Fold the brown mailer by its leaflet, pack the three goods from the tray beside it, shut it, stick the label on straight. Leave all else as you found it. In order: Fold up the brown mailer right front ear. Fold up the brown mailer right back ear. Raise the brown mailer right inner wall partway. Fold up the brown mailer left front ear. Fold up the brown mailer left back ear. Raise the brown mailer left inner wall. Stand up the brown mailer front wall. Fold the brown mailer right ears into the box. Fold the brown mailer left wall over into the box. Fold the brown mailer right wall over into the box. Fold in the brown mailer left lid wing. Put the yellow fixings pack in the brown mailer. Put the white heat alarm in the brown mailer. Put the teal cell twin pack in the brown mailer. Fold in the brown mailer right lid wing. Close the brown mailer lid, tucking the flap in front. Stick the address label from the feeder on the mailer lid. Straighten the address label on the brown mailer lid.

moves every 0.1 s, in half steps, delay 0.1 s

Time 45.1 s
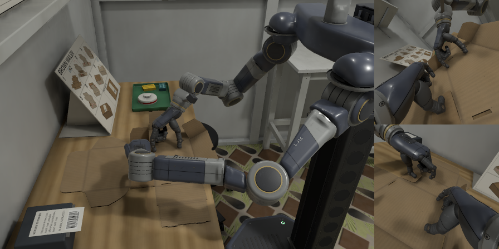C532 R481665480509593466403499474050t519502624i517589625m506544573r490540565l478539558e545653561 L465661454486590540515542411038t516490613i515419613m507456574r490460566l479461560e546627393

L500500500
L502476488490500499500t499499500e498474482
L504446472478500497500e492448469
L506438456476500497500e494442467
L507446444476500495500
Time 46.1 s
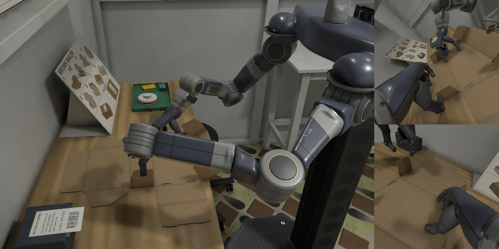C532 R481665480509593465403499474050t519502624i517589625m506544573r490540565l478539558e545653561 L470646432489598517517519403036t515488612i515419613m507456574r490460566l479461560e549613380

L559514423510488501500e581534452
L559516423510488501500e582538462
L556516425510488501500e581534470
L553522432510488503500e575534480
L548532442509486505500e576540490
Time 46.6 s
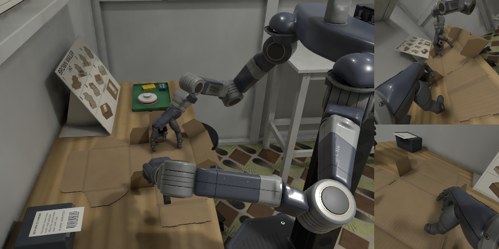C532 R481665480509593466403499474050t519502624i516589625m506544573r490540565l478539558e545653561 L484649413485596523527526407036t515488612i515419613m507456574r490460566l479461560e572621368

L537546463509482507500e574550502
L526558483509478511500e571560515
L512554498505484509500
L501542504
L496526516
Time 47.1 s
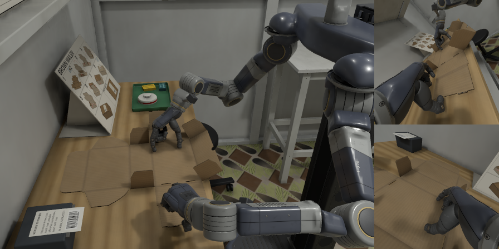C532 R482665480509594466403499474050t519502624i516589625m506544573r490540565l478539558e545653561 L495662402472592528540538416036t515488612i515419613m507456574r490460566l479461560e591635370

L495510524
L497492520
L498482514
L496470516498506498500t502498499
L497464520495514495500t502497499
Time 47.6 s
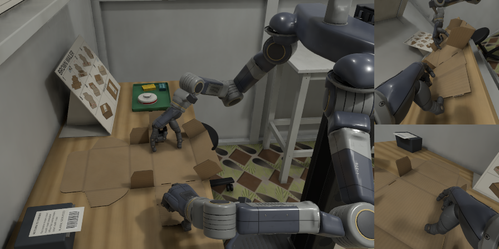C532 R481665480509594466403499474050t518502624i516589625m506544573r490540565l478539558e545653561 L494663405472592527540537416038t513491613i515419613m507456574r490460566l479461560e591637371

L498464528495516493500t502496498e468464484
L498466534495518493500t503495498e465464487
L497470540495518493500e463468493
L496476546495518493500t503495499
L497484550495518493500t503495499
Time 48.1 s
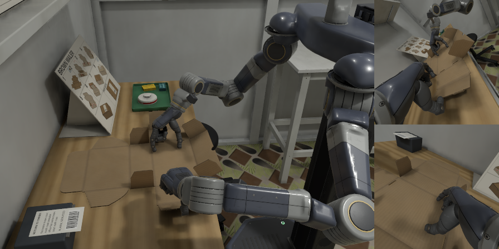C532 R481665480509594466403500474050t518502624i516589625m506544573r490540565l478539558e545653561 L494653410481595525529529409038t514490611i515419613m507456574r490460566l479461560e582627367

L497492552495516493500
L495500552493514493500
L495506550493512495500t504499502
L498510534496508497500t504501502
L500510514t505502503
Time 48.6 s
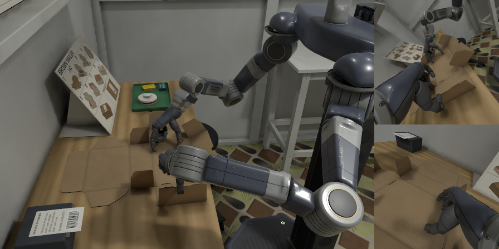C532 R482665480509593466403500474050t519502624i516589625m506544573r490540565l478539558e545652561 L494649422489598519517521404032t514484609i515419613m507456574r490460566l479461560e572621368

Lt505504503
Lt504505503
Lt504506503
Lt504506503
Lt504507504
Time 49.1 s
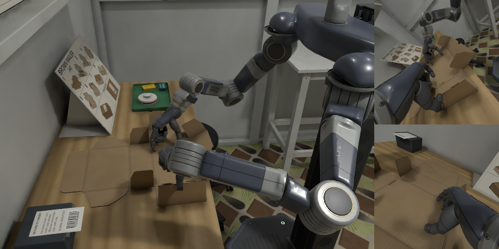C532 R482665480509593466403499474050t519502624i517589625m506544573r490540565l478539558e545653561 L493649423489598519516520403032t515484610i515419613m507456574r490460566l479461560e571621368

Lt504507504
Lt504507504
Lt504507503
hold
L502520482e511504495
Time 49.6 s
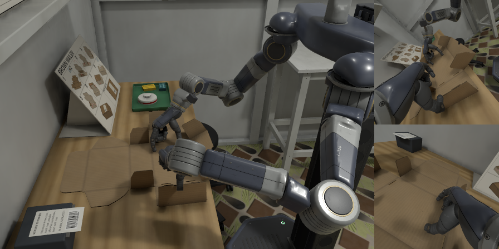C532 R482665480509593466403500474050t519502624i517590625m506544573r490540565l478539558e545653561 L494648423489598518516520403035t515487611i515419613m507456574r490460566l479461560e571621368

L509524447504500499500e525508491
L512538425506500499500e531518494
L511550429e528524500
L507556450502500498500t504500500e520522503
L501560476t499497499e509518505
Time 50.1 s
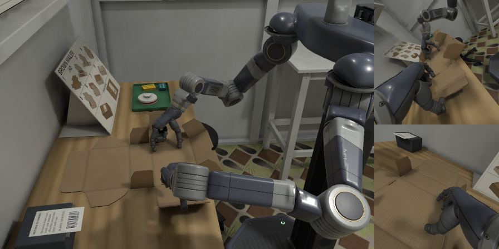C532 R481665480509594466403500474050t518502624i516589625m506544573r490540565l478539558e545653561 L496654410489597520515522404041t518493614i515419613m507456574r490460566l479461560e576623367

L499540504498500500500t497496498e501512506
L495498524t497496498
L493468535498500500500t498498499
L492458543
L492456543
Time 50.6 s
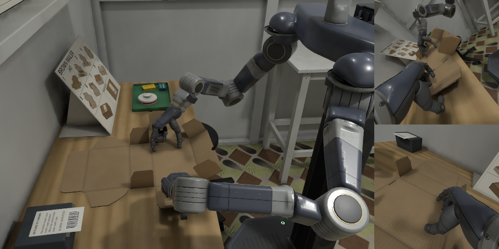C532 R481665480509593466403499474050t519502624i516589625m506544573r490540565l478539558e545653561 L496659411489598519516521403036t516489612i515419613m507456574r490460566l479461560e576624368

L492456543502500500500
L492456543504500501500
L492458545506500501500e482486502
L492462547508500501500t500499500e484488502
L491468549510500501500t499499500e483496506
